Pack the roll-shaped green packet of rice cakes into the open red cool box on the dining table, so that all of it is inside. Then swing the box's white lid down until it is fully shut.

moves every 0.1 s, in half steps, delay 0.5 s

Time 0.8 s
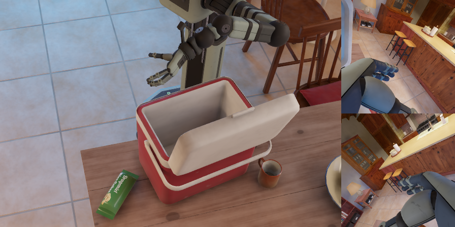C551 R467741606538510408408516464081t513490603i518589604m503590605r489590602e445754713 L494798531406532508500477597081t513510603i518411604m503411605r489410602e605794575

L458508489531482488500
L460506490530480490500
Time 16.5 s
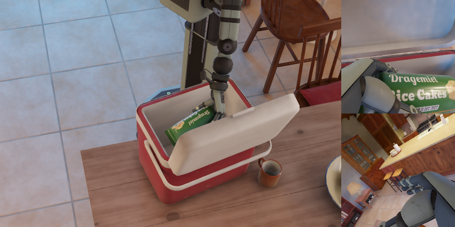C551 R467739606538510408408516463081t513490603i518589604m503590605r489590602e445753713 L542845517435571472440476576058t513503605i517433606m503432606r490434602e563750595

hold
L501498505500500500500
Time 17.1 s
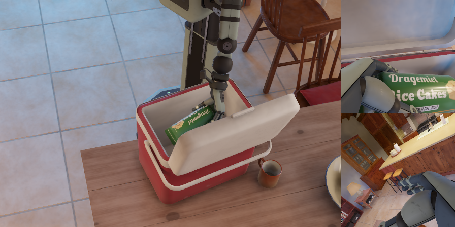C551 R467739606538510408408516463081t513490603i518589604m503590605r489590602e445753713 L542844518435571472440476576058t513503605i517433606m503432606r490434602e563750595

L502592501507502497500
L501590498507502497500
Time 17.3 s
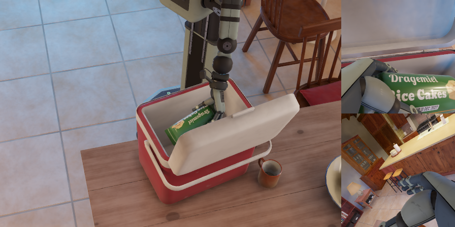C551 R467739606538510408408516463081t513490603i518589604m503590605r489590602e445753713 L542845518436571472440476576058t513503605i517433606m503432606r490434602e563750595

L501590498507504497500
L501588498507504497500e481574451
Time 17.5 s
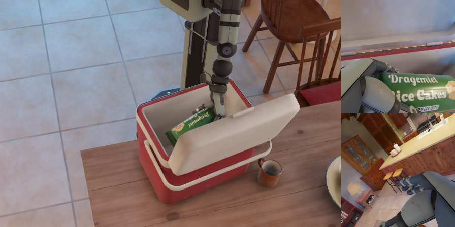C551 R467739606538510408408516463081t513490603i518589604m503590605r489590602e445753713 L542852519436572473440475576057t512503605i517433606m503432606r489434602e563752592

L503590499509504496500
L503588499508506495500
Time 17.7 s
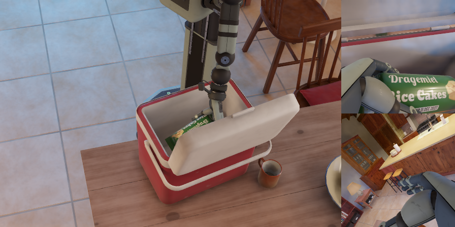C551 R467739606538510408408516463081t513490603i518589604m503590605r489590602e445753713 L542862519437574476440474576057t512503605i517433606m503432606r489434602e562758585

L503580502505506496500
L502568504504506498500
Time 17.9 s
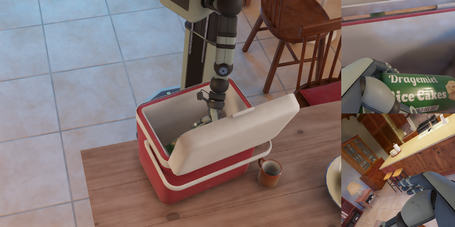C551 R467739606538510408408516463081t513490603i518589604m503590605r489590602e445753713 L542873518438575479441472576057t512503605i517433606m503432606r489434602e560765579

L503556507
L505546508501504498500
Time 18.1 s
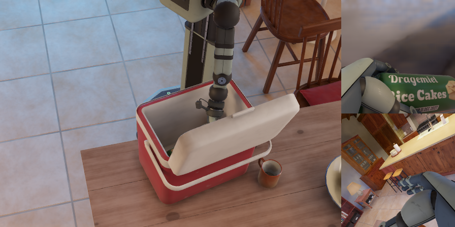C551 R467739606538510408408516463081t513490603i518589604m503590605r489590602e445753713 L542886518439577483442470576057t512503605i517433606m503432606r489434602e557777571

L502536508501504498500
L501530505i500507500r501503500
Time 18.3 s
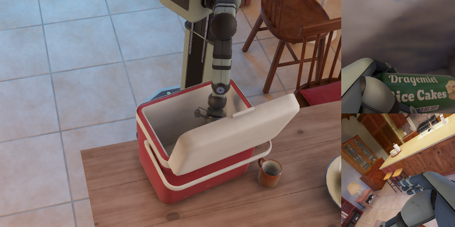C551 R467739606538510408408516464081t513490603i518589604m503590605r489590602e445753713 L542894517440578486443470576057t512503605i517433606m503432606r489434602e557782569

L501528503501502498500
L502522504
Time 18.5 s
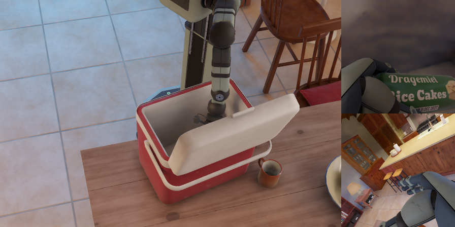C551 R467739606538510408408516463081t513490603i518589604m503590605r489590602e445753713 L543902518440579488444469577057t512503605i517433606m503432606r489434602e556789566

L502512504501502498500
Lt502486502i499505499m500504499r501505499
